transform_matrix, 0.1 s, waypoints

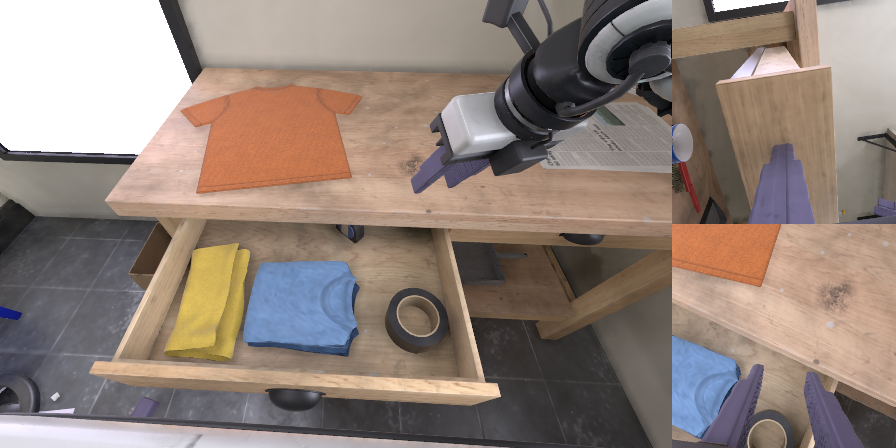R 457 -126 303, 40 17 -90, 31 -95 -4, 44. L 177 313 44, 97 -24 1, -1 0 100, 0. Base. Head 3 52. Camera 145 4 588, 62 3 -79, 5 -100 0
right matrix: 0.863 0.306 0.402 0.457 0.260 -0.951 0.165 -0.126 0.433 -0.038 -0.901 0.303; gripper: 0.044
left matrix: 0.235 -0.014 0.972 0.177 0.972 0.001 -0.235 0.313 0.002 1.000 0.014 0.044; gripper: 0.000
base: 0.000 0.000 0.000
head: 0.053 0.907

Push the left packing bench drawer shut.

right matrix: 0.888 0.196 0.416 0.472 0.168 -0.980 0.104 -0.165 0.429 -0.023 -0.903 0.307
left matrix: 0.230 -0.010 0.973 0.180 0.973 0.003 -0.230 0.312 0.000 1.000 0.010 0.044
head: 0.050 0.906
